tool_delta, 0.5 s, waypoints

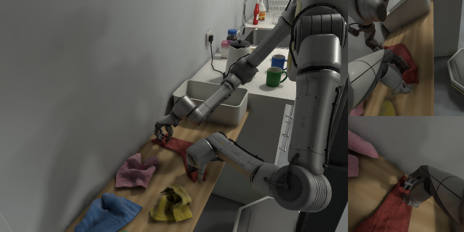R -93 800 1043, 0 100 0, -90 0 45, 14, tips 17 41 131, 24 69 134, 6 72 134, -11 71 131. L 50 799 798, 0 100 0, 15 0 -99, 46, tips 14 -20 134, 25 -82 135, 7 -82 135, -11 -81 131. Camera 818, -3 54 84, 100 6 0

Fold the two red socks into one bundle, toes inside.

R500500501500500500508t498493503i500502501m500500500r500497500 L500500501500500500498t500500500i499503500m499502501r500500500
